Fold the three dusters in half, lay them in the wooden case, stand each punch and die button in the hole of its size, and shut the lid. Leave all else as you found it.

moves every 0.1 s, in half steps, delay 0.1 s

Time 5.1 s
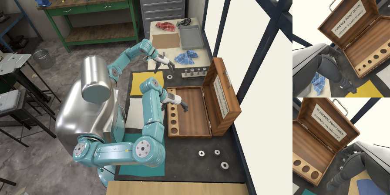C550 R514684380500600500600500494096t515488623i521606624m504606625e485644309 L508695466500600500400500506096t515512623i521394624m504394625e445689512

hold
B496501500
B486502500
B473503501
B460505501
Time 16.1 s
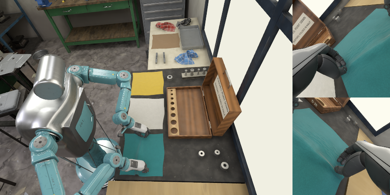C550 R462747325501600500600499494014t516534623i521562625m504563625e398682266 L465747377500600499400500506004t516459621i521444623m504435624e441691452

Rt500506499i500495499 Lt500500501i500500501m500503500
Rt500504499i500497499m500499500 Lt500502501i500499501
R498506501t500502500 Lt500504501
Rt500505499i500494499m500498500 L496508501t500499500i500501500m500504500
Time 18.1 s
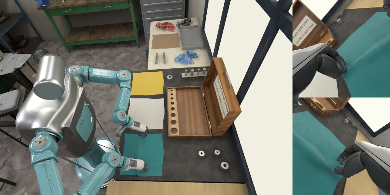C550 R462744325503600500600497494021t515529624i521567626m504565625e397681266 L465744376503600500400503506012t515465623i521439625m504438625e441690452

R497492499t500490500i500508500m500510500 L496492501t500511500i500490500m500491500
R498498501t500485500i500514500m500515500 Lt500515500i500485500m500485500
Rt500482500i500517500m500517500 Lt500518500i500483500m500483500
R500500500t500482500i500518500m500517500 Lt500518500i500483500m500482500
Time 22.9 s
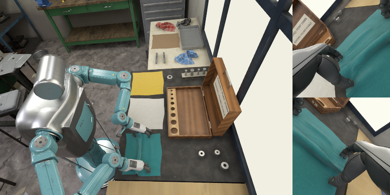C550 R461747325502600500600498494076t515499623i521590626m504590625e397683266 L464747377502600500400502506074t515499624i521411625m504411625e441692452

R497506499t500516501i500493500m500496500 Lt501487501i500506501m500504500
Rt501523501i500489500m500494500 Lt501486501i500507501
R502508499t501523500i500490500m500493500 Lt501488500i500504500m500503500
Rt501524498i500491499m500493499 Lt501483499i500506499m500504499
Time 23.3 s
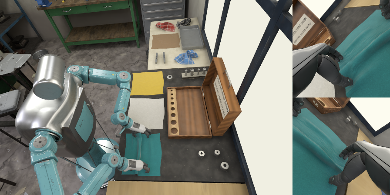C550 R460747325501600500600499494067t515503624i521583626m504587625e397682266 L463747376502600500400502506065t514495625i521416626m504413625e441692451

R506506498t501520498m500494499 L506508501t502483499i500506500m500505500
Rm500495500 Lt502477497i500511499m500508499
R508504497t501510499i500498500m500495500 Lt502481498i500507499m500507500
Rt501506500i499500500m500497500 L506506501t502485499i500506499m500507500
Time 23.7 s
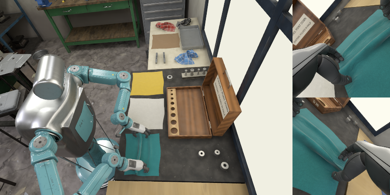C550 R460747326501600500600499494045t515517624i521574625m504580624e397682266 L463747376501600500400501506051t514487624i521423626m504419625e441692451

Rt501500501i500504501m500501501 Lt501493500m500505500
R503504498t500495501i500507501m500504501 Lt501496500
Rt500494501i500507501m500504501 Lt500498500m500503500
Rt500494500i500504500 Li500499501
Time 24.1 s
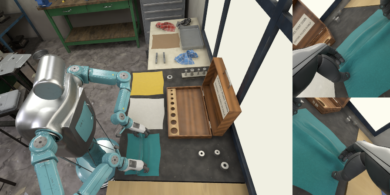C550 R461747325502600500600498494046t515517624i521577626m504579625e397682266 L463747376502600500400502506036t515478624i521429625m504426625e441692452

Rt500494500 Lt500498500
Rt500494500 Lt500498500
Rt500497501i500499500m500498500
Rt500498501i500498500 Lt500499500i500499500m500499501
R497508499 L503504501t500503500i500496500m500497501
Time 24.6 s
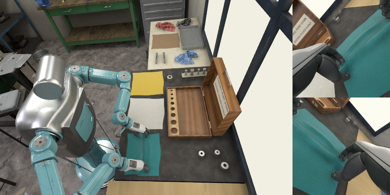C550 R461747325502600500600498494050t515515624i521581626m504580626e397682266 L464747376502600500400502506036t515479624i521428625m504428625e441692451

Lt500505500i500494500m500494500
Rt499497500 Lt500506500i500494500
R499508498 Lt500506500m500495500
R499506498t500496500 Lt500507500
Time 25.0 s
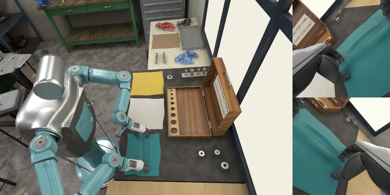C550 R461747325502600500600498494048t515516625i521580626m504579626e397682266 L464747376502600500400502506044t515481624i521422625m504422625e441692451

L500506500t500507501m500499500
Rt500498500i500499500m500498500 Lt500504501i500501500m500501500
Rt500503500i500497500 L498506501t500499501i500502500
Rt500511499i500492499m500496499 Lt501494500i500505500m500502500
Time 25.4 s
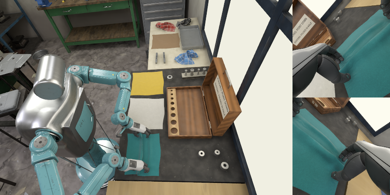C550 R461747325502600500600498494047t515516624i521579626m504578626e397682266 L464747376502600500400502506045t515482624i521422625m504421625e441692451

R500508500t501518497i500488498m500494498 Lt501489498i500508499m500504499
Rt501518497m500494499 Lt501489498
R503506498t502519496i500492499m500494499 L503508501t501485497i500508498m500505499
R502502499500500500500t500495501i500506501m500501501 L502502499500500500500t501488498m500504500
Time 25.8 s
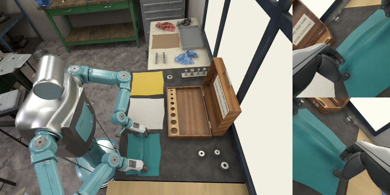C550 R460747325501600500600499494027t515527623i521567624m504572624e397683266 L463747376502600500400502506034t515476623i521430625m504425624e441693451

Rt499487502m500503501 Lt501488498m500504500
Rt499487503m500504502 Lt501493499i500503500m500504500
Rt499490502i500503501 Lt500496499i500503500m500504500
Rt500492501m500501500 Lt500496500i500504500m500504500
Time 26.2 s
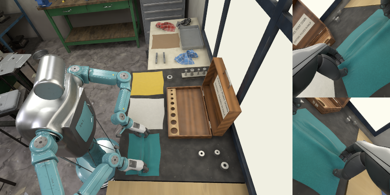C550 R461747325502600500600498494034t515524624i521574625m504573625e397683266 L464747376502600500400502506017t516464622i521435623m505430624e441693451

Rt500492501 Lt500498500
Lm500503500
Rt500492500 Lt500502501i500500501
Lt499504501i500498501
Lt499505502
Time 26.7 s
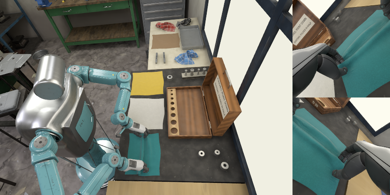C550 R461747325502600500600498494038t515520624i521574626m504574625e397682266 L464747376502600500400502506012t516463622i521438624m505432624e441693451

Li500498501
Rt499496501
Lt500502501m500501501
hold
Rt499497500
Rt500501500i500496500m500497500
Rt500505500i500494500m500495500 Lt500503500i500499500
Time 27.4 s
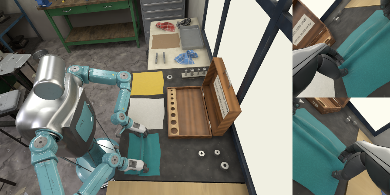C550 R461747325501600500600499494040t515518625i521574626m504574625e397682266 L464747376502600500400502506017t515467624i521436625m505434625e441693451

Ri500494500 L500504500t500505500i500498500m500499500
Rt500505500m500496500 Lt500506500i500497500
Rt500506500 Lt500506501
Rt501508499i500495499
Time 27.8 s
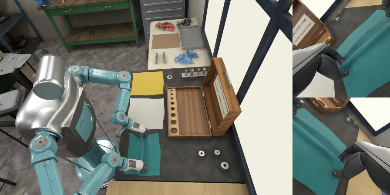C550 R460747326501600500600499494033t515520625i521568626m504569625e397682266 L463747376502600500400502506020t515470623i521435625m505433625e441693451

Rt502522494i500486496m500494498 L500506500t500505501i500498500m499499500
R503502498t501509498i500496499m500498499 Lt500506501
Rt501514496i500493498m500495499 Lt500502501i500501500m500502500
R501500502t501517494i500490496m500493498 L501504502t501497500m500501500
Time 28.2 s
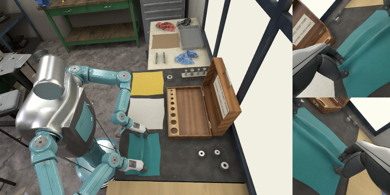C550 R460747325501600500600499494011t516534622i521558623m504564624e397682266 L464747376502600500400502506023t515471624i521433625m504433625e441693451

R501502502i499488496 Lt502487497i499509498m500504499
R500504500t501510497i499493498 Lt503476492i499515496m500507498
R502506499t500504499i500495499m500499500 Li499514496m500507498
Rt500501501i500497500m500500501 L500502500t501489496i500507498
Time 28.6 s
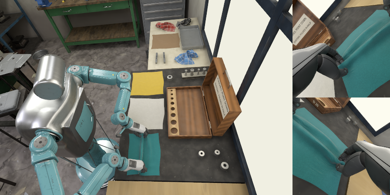C550 R461748326502600500600498494001t516541620i520556623m504559623e397683266 L464747376502600500400502506006t516460621i520441623m504437624e441693452

Rt500499501i500499500 Lt500497499i500503499
Rt500497502i500500501m500500502 L500504500t499500500i500501500m500501500
Rt500497501i500501501 Lt499503502i500500501m500500501
Rt500496501 Lt499504502i500498501
Rt499497501 Lt499502501i500499501
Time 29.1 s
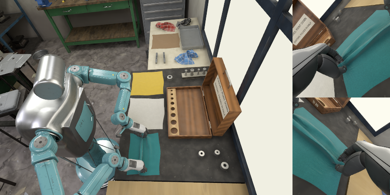C550 R461747326502600500600498494003t516538622i521555624m504558624e397683266 L464748377502600500400502506003t516459622i520442624m504440624e440693452

Rt499497501i500502501m500502501 L500506500m500501500
Rt499497502i500503501m500500501 Lt500498500i500501500
Rt500499501i500501501 L500504500t501489496i500507498m501505499
Rt500508497i500495498m500497499 Lt502480491i500513495m501508498
R497506499t501517494i500489496m501494498 Lt502480491
R497504499t502519492i499487495m501493497 Lt503477488i499516493m500509496
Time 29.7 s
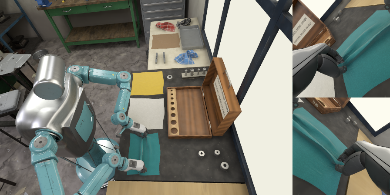C550 R461747326502600500600498494001t516539622i521555624m504557624e397683266 L464748377502600500400502506001t516458622i521443624m504442624e441693452

R497504499t504528486i499481491m501490496 Lt503472485i499519491m500511496
Rt504530483i498478489m500489495 Lt504471483i499520490m500511495
Rt504531483 Lt505470484i501521490
Ri500477489m500489495 Li503522490
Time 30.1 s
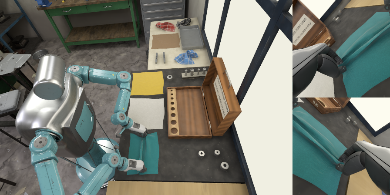C550 R461747326502600500600498494000t516541622i520555624m504555624e397683266 L464748376502600499400502506000t515457622i517443624m503445623e441693451

Rt504531483 Lt505470483
Rt504532483i498477488m501489495 Lt504470483i501523489m501509496
Ri498476488
hold
Rt505532482m501489494 Lt504469483
R499504498t505533482i498475487m501488494 L500502500
R499498498 L499494498
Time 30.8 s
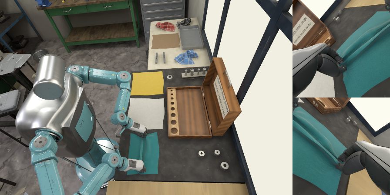C550 R461747326502600500600498494000t516541623i521554625m504554624e397683266 L464747377502600500400502506000t516457622i519443624m503446623e441693452

R499486498499500503500 L499484498501500502500i500524489m501509496
R496474498 L498474501
R496464498501500502500 L497464502499500503500t504469482m501509495
R493460500499502503500 L494460502501500504500i498524488m501509495
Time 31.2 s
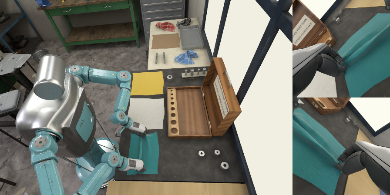C550 R460745325501600500600499494000t516542623i521554625m505553624e396681265 L463744376501600500400501506000t517457622i521443625m503447624e441691452

R490458499499502503500 L491458501
R488458500 L488456500
R486458500 L484456501e505474497
R483458499 L482458502i496523489
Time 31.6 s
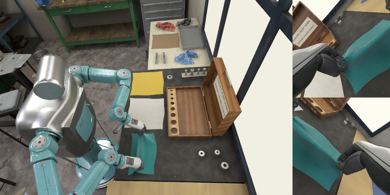C550 R458736325500600500600500494000t516542623i521554625m505553624e395678264 L461736377499600500400499506000t517455622i523444624m503447623e442688452

R479458501 L479460501
R477462501 L478462503
R475464502 L475464502t504469482i497524488m502510495e504474495
R472468501 L472466501e506462494
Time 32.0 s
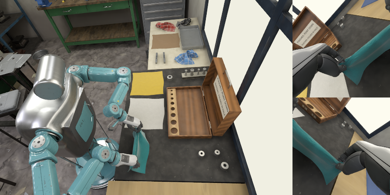C550 R454727326500600500600500494000t516542623i521554625m505553624e393675263 L457727377500600500400500506000t516455622i522444625m503447623e443683451

R471470500 L472472501e505454492
R471476500 L471476502e503454493
R477482501 L472482501e501458494
R484490501 L479488501e499468496
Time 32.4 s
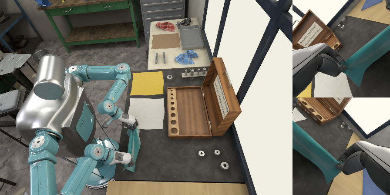C550 R448721326500600500600500494000t516542623i521554625m505553624e390673262 L451721377500600500400500506000t516455622i522444625m505447624e444674450

R493496500 L488492500e499480496
hold
hold
hold
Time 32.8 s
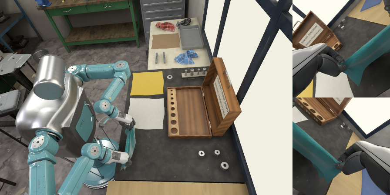C550 R446719326499600500600501493000t516542623i521554625m505553624e389672261 L448719377500600500400500506000t516455622i522444625m505447624e444670449

hold
hold
hold
hold
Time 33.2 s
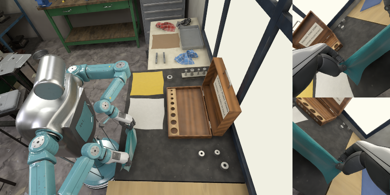C550 R446719326499600500600501493000t516542623i521554625m505553624e389672261 L448719377499600500400499506000t516455622i522443625m505447624e444670449

hold
hold
hold
hold
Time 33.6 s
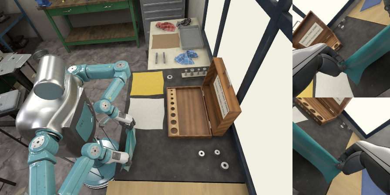C550 R446719326499600500600501494000t516542623i521554625m505553624e389672261 L448719377499600500400499506000t516455622i522443625m505447624e444670449

hold
hold
hold
hold
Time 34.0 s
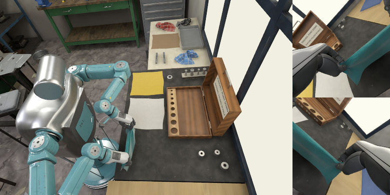C550 R446719326499600500600501494000t516542623i521554625m505553624e389672261 L448719377499600500400499506000t516455622i521443625m505447624e444670449

hold
hold
hold
hold
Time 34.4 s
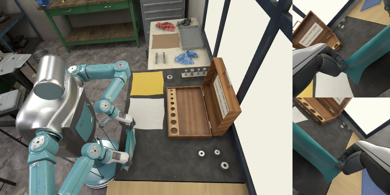C550 R446719326499600500600501494000t516542623i521554625m505553624e389672261 L448719377499600500400499506000t516455622i521443625m505447624e444670449

hold
hold
hold
hold
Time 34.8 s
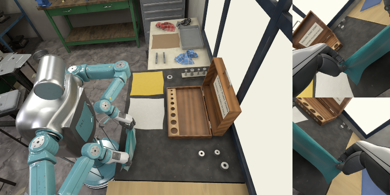C550 R446719326499600500600501494000t516542623i521554625m505553624e389672261 L448719377499600500400499506000t516455622i521443625m505447624e444670449

hold
hold
hold
hold
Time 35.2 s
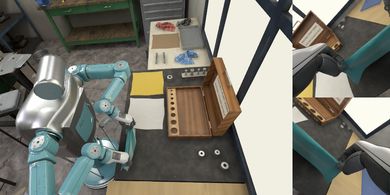C550 R446719326499600500600501494000t516542623i521554625m505553624e389672261 L448719377499600500400499506000t516455622i521443625m505447624e444670449

hold
hold
hold
R504502499 L503504501
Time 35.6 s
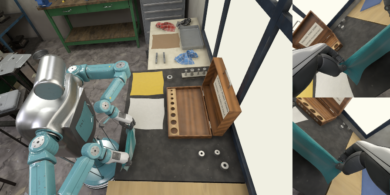C550 R446719326499600500600501494000t516542623i521554625m505553624e389672261 L448719377499600500400499506000t516455622i521443625m505447624e444670449

R507506500 L510508501
R513510501 L516512499
R519512500 L521514499
R523514499500498500500 L525516498
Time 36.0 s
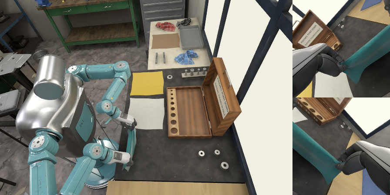C550 R448721326499600500600501493000t516542623i521554625m505553624e390672262 L450721377499600500400499506000t516455622i521443625m505447624e444671450

R526516500 L529518498499498498500
R529516500 L531518496
R531516499 L532518498
R532516498 L532516498
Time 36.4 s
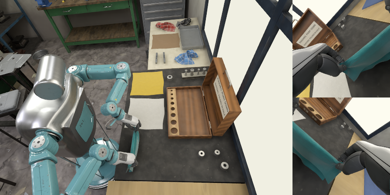C550 R454724326499600500600501494000t516542623i521554625m505553624e392674263 L457724376500600500400500505000t516455622i521443625m505447624e444673450

R534516497 L535514499
R534516497e514502507 L535514499
R532516498e514502507 L532516498
R531516499e514504507 L531518499
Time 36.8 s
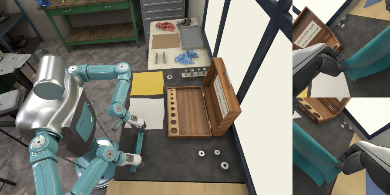C550 R461728325499600500600501494000t516542623i521554625m505553624e396675265 L464727376500600500400500505000t516455622i521443625m505447624e444675451

R531520499e518506510 L531520499
R531522499 L531522499
R529522498 L529522498
R528522499 L528522496e498504494
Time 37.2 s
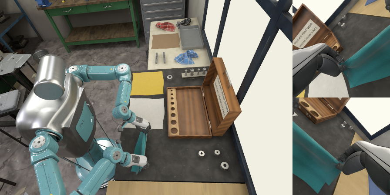C550 R467732325499600500600501494000t516542623i521554625m505553624e400676267 L470732376500600500400500505000t516455622i521443625m505447624e443677451

R528524499 L527524497
R528524499 L526524500
R527526497 L526526500
R525526498 L526526500
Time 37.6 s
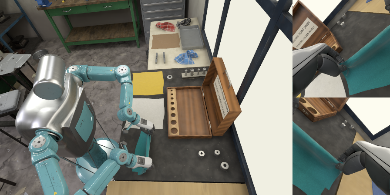C550 R473737325499600500600501494000t516542623i521554625m505553624e403678269 L476737375500600500400500505000t516455622i521443625m505447624e443679450

R525526498 L525526498
R522524500 L522524500
R518522498 L519522500
R513516498 L513516498
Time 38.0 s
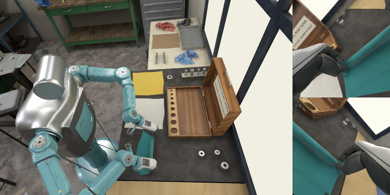C550 R478742325499600500600501494000t516542623i521554625m505553624e406681271 L481742375500600500400500505000t516455622i521443625m505447624e443682448

R509512499 L509512499
R504506499
hold
R500500500
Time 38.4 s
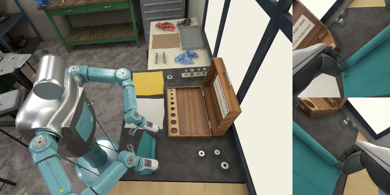C550 R480744325499600500600501494000t516542623i521554625m505553624e407682272 L483744375500600500400500506000t516455622i521443625m505447624e442683448

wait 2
R502500499t504530484i498477489m500490495 L504502499t504472485i498522490m500509496
R506502498502500499500t502517493i499487494m500495497 L506502498502502499500t501486494i499513495m499503499
R509502499t500496500i500504499m499507500 L508502497t499508501i499497500m499492501
R512500500t499495501i500503500m500504500 L511500498500500500500t499509502i499498500m499495501
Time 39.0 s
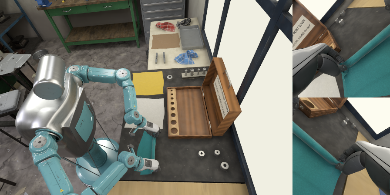C550 R480745324500600501600500494000t516541623i522554625m505554625e407682272 L484745375500600500400500506000t516456622i522443625m504446624e442683447

R512498500t499487502i499509501m500509501 L512500500t499516502i499492500m500490501
R512498500t499491502i499506501m500504501 L512500500t500509502i500496501m500497501
R512500500t500490501i500508500m500508501 L512500500t500509500i500493500m500493500
R512500500t500498500i500501500m500502500 L511500498t500502500i500498500m500498500
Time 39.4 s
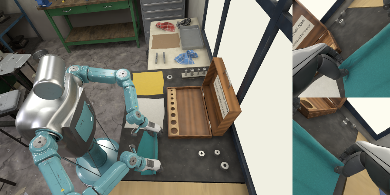C550 R483744324500600501600500494016t515531625i521562626m504562625e408682273 L486745375500600500400500506017t515469625i521437625m504437625e442684447

R512500500t500495500i500506500m500506500 L512500500t500506500i500493500m500493500
R512498500t500499500i500501500m500501500 L512498500t500502500i500498500m500498500
R512496500t500494500i500507500m500506500 L513496498t500507500i500493500m500493500
R512494500t500498500i500501500m500501500 L511494498t500502500i500498500m500499500
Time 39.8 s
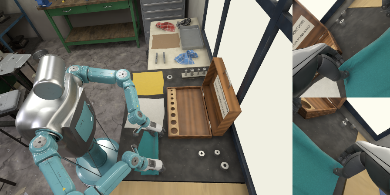C550 R485744324500600501600500494024t515527625i521567625m504567625e409682274 L489744375500600500400500506026t515474624i521432625m504432625e442684446

R509486499t500494500i500506500m500506500 L509486499t500507500i500493500m500494500
R504474499t500499500i500501500m500501500 L507474500t500502500i500498500m500498500e503480501
R500462500t500494500i500506500m500507500 L503462501t500507500i500493500m500493500e505472504
R496452501t500498500i500501500m500501500 L496452501t500502500i500499500m500498500
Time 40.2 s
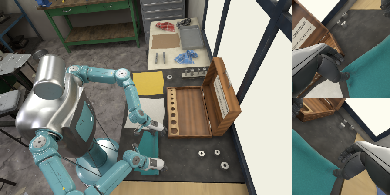C550 R487740324500600501600500494033t515523625i521571626m504571626e410681274 L490740374500600500400500506037t515479624i521427625m504427625e443682445

R491446501t501493500i500506500m500506500 L488446500t500507500i500494500m500494500
R488446500t501490500i500510500m500510500 L486446500t500511500i500490500m500490500
R490466499t500485500i500515500m500515500 L491466501t500516500i500485500m500485500
Rt500485500i500515500m500514500 L498486501t500513500i500488500m500487500
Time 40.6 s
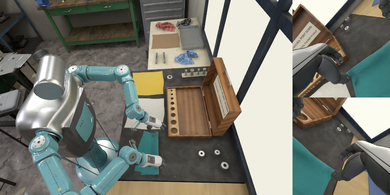C550 R485730324500600501600500494051t515514625i521580626m504580626e409677273 L488730374500600500400500506056t515488624i521418626m504418625e443676447

Li500493500
hold
hold
R493500500t500506500i500495500m500494500 L491502501t500494500i500505500m500506500
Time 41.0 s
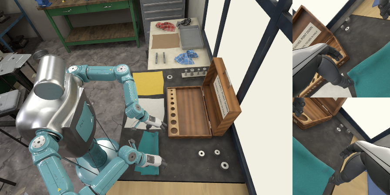C550 R485729324500600501600500494075t515501625i521592626m504592626e408676272 L488729375500600500400500506076t515499624i521408626m504407625e443675447

R484502498t500511500i500490500m500488500 L483504504498500501500t500488500i500511500m500512500
R473504496499502503500i500490500m500488500 L473506506498500504500t500488500i500511500m500512500
R463508495t500510500i500490500m500488500 L465508509t500489500i500511500m500512500
R458512494501500504500t500509500i500491500m500494500 L459512510498500504500t500492500i500505500m500505500
